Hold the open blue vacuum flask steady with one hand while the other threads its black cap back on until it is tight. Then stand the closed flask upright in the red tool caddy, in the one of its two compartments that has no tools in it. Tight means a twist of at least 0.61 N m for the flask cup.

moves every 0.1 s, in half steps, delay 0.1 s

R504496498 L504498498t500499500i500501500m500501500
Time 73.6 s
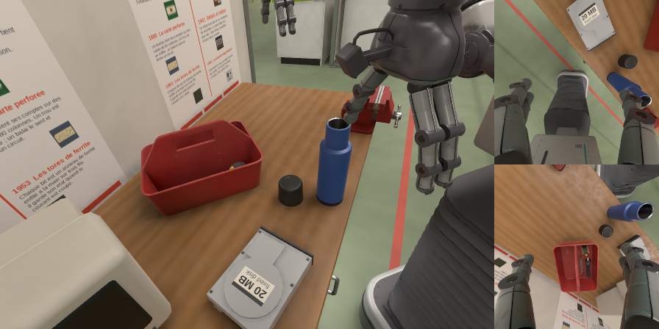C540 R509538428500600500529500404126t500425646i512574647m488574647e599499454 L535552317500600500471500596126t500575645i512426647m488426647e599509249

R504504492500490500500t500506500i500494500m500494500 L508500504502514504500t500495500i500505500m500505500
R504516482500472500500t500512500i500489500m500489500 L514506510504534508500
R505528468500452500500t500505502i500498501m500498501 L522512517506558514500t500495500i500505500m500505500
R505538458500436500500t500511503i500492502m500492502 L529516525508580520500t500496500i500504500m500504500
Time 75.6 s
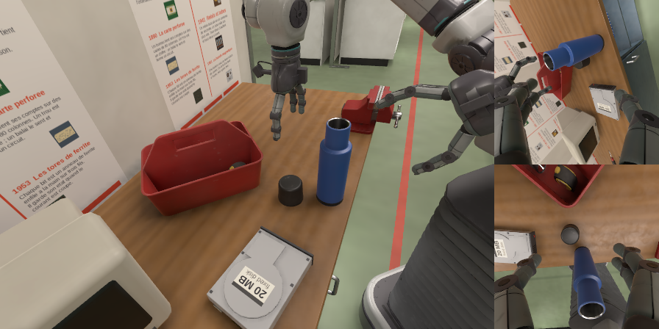C540 R511586387500600501544499590107t500437645i512562646m488562646e576514455 L559574348443569544521565427115t500567645i512434647m488434647e601524229

R503562478498434502500 L519530534457558563500
R504566480500446502500 L515530534457554563500e505442552
R504576484500464500500 L509532534453552563500e532388589
R504584490 L505534532447550559500e559360631
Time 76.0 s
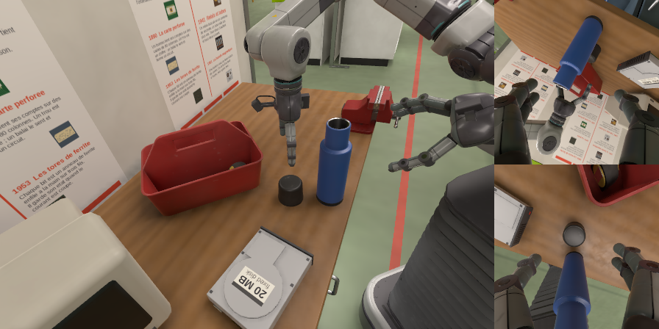C540 R511602383500600501500499600107t500437645i512562646m488562646e571519453 L562581356434554552460532414115t500567645i512434647m488434647e601516237

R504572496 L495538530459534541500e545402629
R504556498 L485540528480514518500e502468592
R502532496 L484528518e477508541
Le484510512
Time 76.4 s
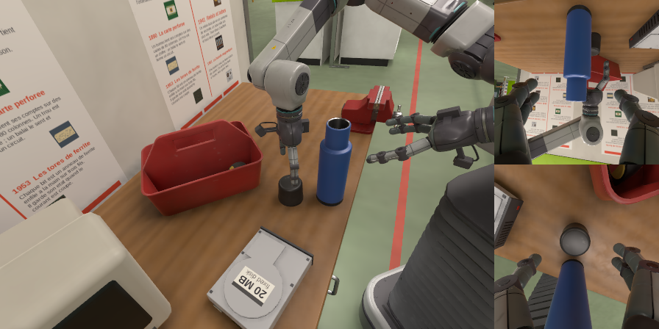C540 R511617382500600500497500600107t500437645i512562646m488562646e565523450 L559590364432550553438499421115t500567645i512434647m488434647e606497263

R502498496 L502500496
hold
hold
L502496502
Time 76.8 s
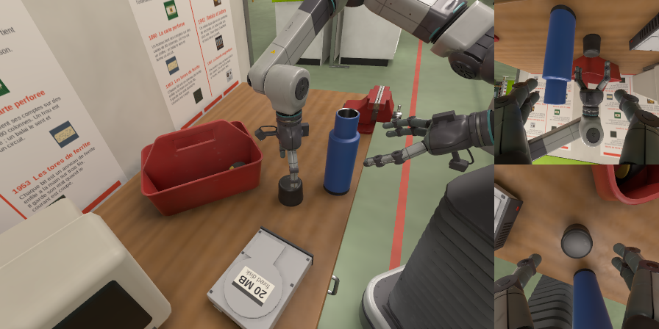C540 R511617382500600500497500600107t500437645i512562646m488562646e565523451 L559590363432550553439500421115t500567645i512434647m488434647e606497264

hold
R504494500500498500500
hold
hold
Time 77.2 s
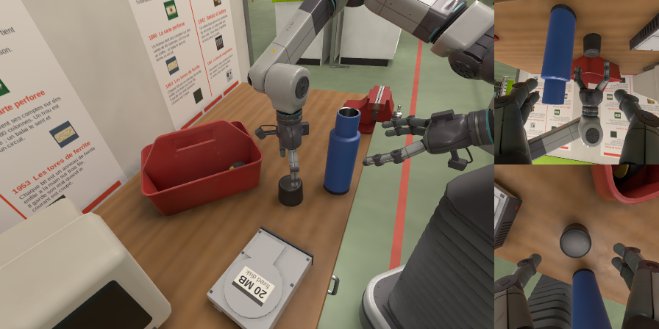C540 R512617382500600500496500600107t500437645i512562646m488562646e565523451 L559590364432550553439500421115t500567645i512434647m488434647e606497264

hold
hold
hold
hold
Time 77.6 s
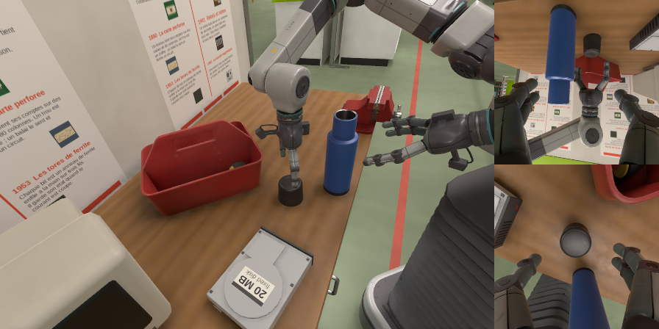C540 R512617382500600500496500600107t500437645i512562646m488562646e565523451 L559590364432550553439500421115t500567645i512434647m488434647e606497264

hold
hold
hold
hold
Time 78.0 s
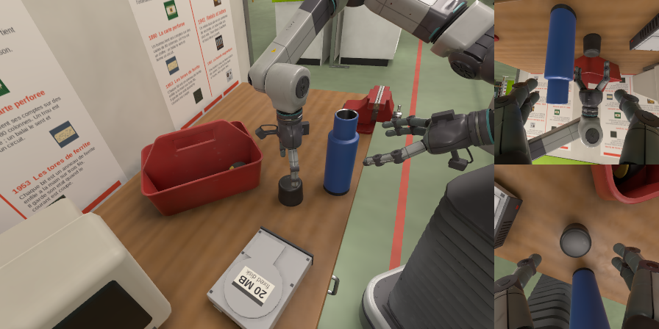C540 R512617382500600500496500600107t500437645i512562646m488562646e565523451 L559590364432550553439500421115t500567645i512434647m488434647e606497264

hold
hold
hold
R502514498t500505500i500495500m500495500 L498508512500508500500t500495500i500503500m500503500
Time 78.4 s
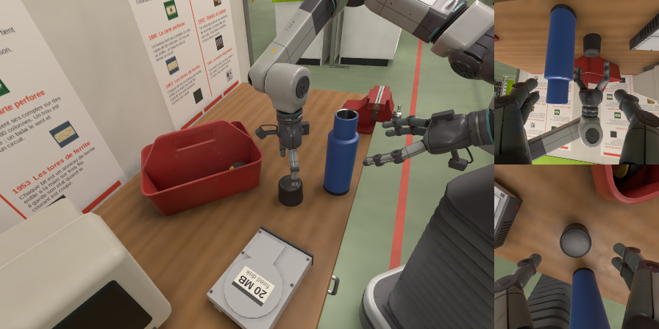C540 R512617382500600500496500600107t500437645i512562646m488562646e565523451 L559590364432550553439500421115t500567645i512434647m488434647e606497264

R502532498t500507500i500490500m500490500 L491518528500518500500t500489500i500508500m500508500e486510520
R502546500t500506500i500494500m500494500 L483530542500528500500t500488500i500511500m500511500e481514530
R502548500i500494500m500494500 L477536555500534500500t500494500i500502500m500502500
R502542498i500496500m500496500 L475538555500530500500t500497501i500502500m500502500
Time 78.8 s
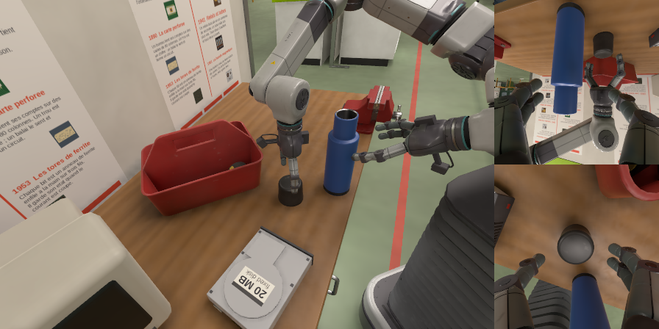C540 R512625382500600500496500600094t500443645i512555646m488555646e563525450 L556596371441550563427500432097t500557646i512443647m488443647e603499267

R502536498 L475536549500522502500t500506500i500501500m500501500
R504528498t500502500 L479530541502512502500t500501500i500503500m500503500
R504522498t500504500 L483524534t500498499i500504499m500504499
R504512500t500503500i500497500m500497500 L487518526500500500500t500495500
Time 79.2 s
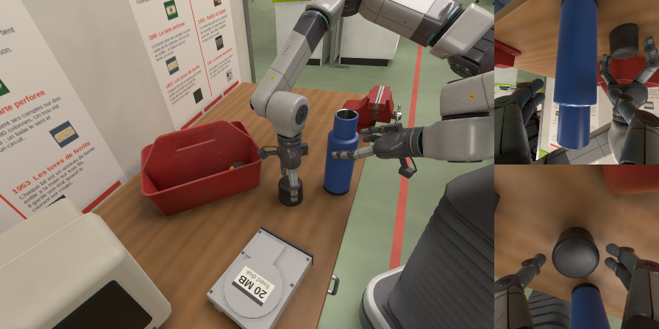C540 R511634382500600500496500600089t500445645i512551646m488551646e560528447 L550604383450550571418500443096t500557646i512444647m488444647e592510274

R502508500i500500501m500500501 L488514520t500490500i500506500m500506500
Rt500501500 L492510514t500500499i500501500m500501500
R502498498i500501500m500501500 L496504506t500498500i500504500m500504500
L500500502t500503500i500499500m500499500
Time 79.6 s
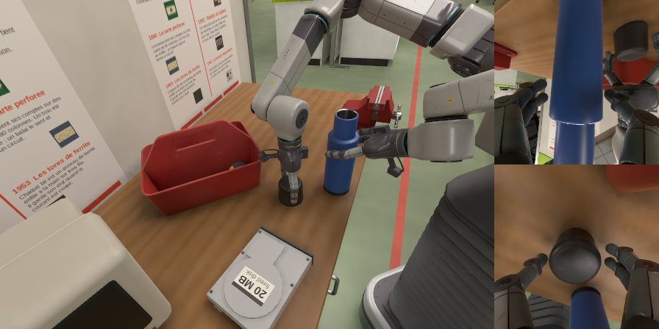C540 R511636382500600500496500600087t500447645i512551647m488551647e559529447 L547607387450550571418500442087t500553645i512448647m488448647e591513278

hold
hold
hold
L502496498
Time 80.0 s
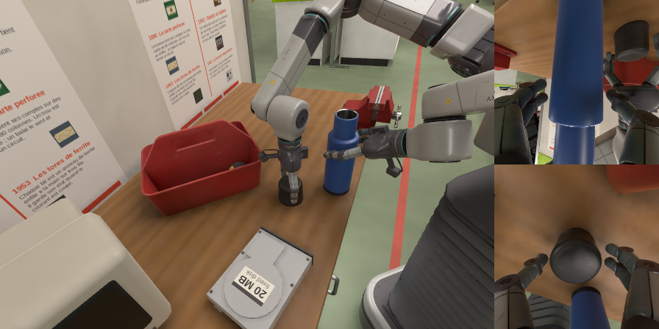C540 R511636382500600500496500600086t500447645i512551647m488551647e559529447 L547607387450550571418500442089t500554646i512448647m488448647e590513278

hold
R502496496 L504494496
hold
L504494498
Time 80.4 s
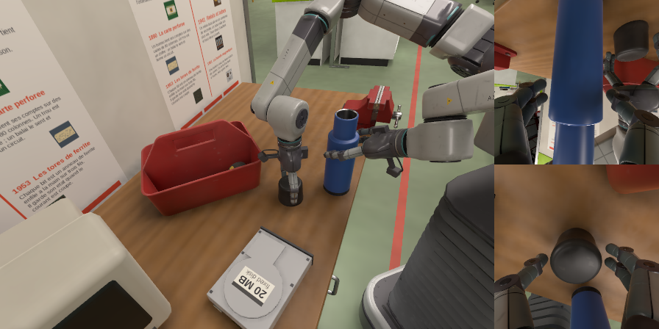C540 R511635382500600500496500600086t500447645i512551646m488551647e559528447 L547607387450550571418500442089t500554646i512448647m488448647e591512278

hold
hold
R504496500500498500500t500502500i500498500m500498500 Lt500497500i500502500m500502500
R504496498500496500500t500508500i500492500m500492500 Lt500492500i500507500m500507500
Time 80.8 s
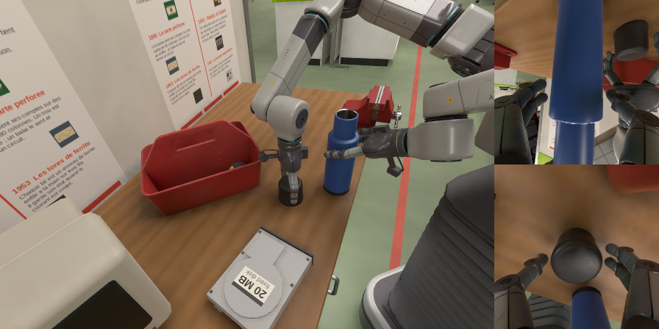C540 R511635382500600500496500600086t500448645i512551646m488551646e559528447 L547607387450550571418500442089t500554646i512448647m488448647e591512278

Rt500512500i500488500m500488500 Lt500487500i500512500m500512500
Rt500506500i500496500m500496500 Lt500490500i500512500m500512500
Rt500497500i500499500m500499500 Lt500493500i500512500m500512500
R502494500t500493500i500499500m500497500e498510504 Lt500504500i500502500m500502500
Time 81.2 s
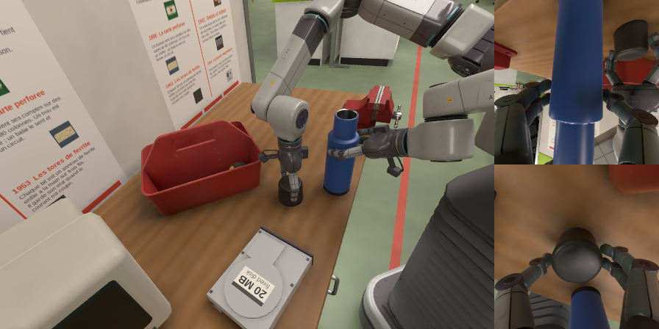C540 R511635382500600500495500600071t500455646i512544647m488543647e559528447 L547607387450550571418500442069t500544646i512458647m488459647e591512278

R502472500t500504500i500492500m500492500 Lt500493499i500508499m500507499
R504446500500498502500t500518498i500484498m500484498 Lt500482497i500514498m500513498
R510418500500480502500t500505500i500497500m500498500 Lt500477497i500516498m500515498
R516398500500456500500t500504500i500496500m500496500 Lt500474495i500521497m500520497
